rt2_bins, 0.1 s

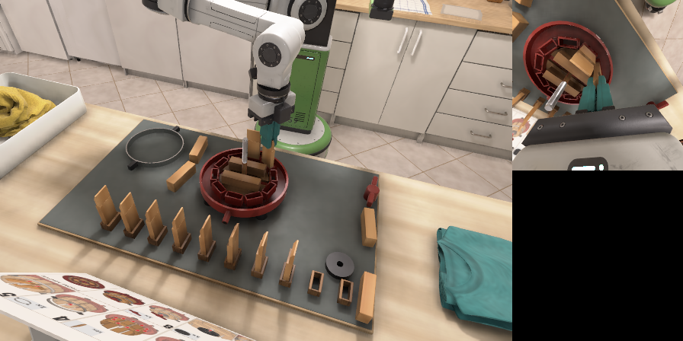R 695 1 141, 0 1 -100, -78 63 1, 7. Base. Camera 1292 97 614, -71 -15 -69, -24 97 5

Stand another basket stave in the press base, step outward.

0 128 128 128 128 128 128 190 128 128 128
